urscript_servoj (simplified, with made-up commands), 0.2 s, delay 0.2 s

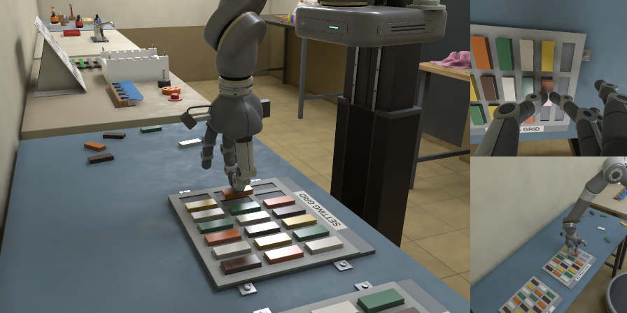R joints -31 52 0 99 -14 39 122, 521 263 58, -5 -8 -100, -12 -99 9, 1, tips 0 -13 176, 30 94 176, 0 11 179, -30 95 176. Torso joints 916. Base. Camera 900 965 419, -44 -82 -37, -88 47 0
servoj([-0.5445, 0.9082, -0.0049, 1.7301, -0.2489, 0.6824, 2.1240])
rq_move(253)
set_thumb([0.000, -0.013, 0.176])
set_index([0.030, 0.094, 0.176])
set_middle([0.000, 0.011, 0.179])
set_ring([-0.030, 0.095, 0.176])
set_torso([0.916])
set_base([0.000, 0.000, 0.0000])

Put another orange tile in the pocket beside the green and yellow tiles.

servoj([-0.5436, 0.9236, -0.0052, 1.7215, -0.2454, 0.6732, 2.1249])
rq_move(255)
set_thumb([0.000, -0.006, 0.173])
set_middle([0.000, -0.002, 0.173])
set_ring([-0.030, 0.096, 0.176])
set_base([0.000, 0.000, -0.0004])
